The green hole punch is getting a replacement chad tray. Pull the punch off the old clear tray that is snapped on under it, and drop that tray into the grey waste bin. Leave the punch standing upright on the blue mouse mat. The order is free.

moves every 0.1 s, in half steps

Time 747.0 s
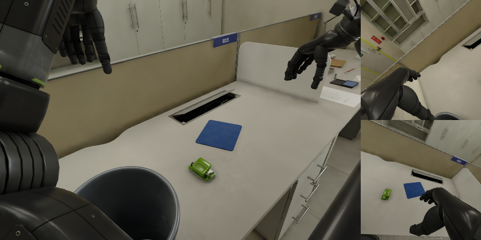C532 R583559388480597485466507594077t515503626i521594626m504597626r488597622l472598606e668551358 L454527352500600500564500423096t515512623i521394624m504394625r487393622l472396602e449534282

R511560511485528509500t500509500i500497500m500497500
R507564511484530511500t500499499i500499500m500498500
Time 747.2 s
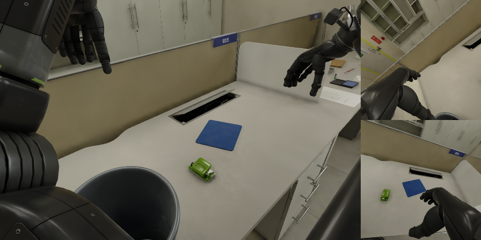C532 R584565389475595483474511596078t515503625i521595626m504596626r488595622l473596606e670552355 L453527352500600500564500423096t515512623i521394624m504394625r487393622l472396602e449534282

R497574513485534513500t500506500i500495500m500497500l500499500
R484584518486534512500t500492499i500501499m500499500
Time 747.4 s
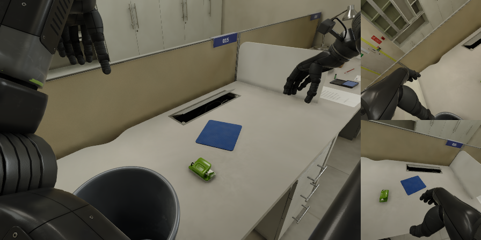C532 R584572390469593480484515598074t515504625i521593626m504595626r488595622l473596607e673551350 L453527352500600500564500423096t515512623i521394624m504394625r487393622l472396602e449534282

R466590521489528504500
R446590521498514496500t500494499 L498500499
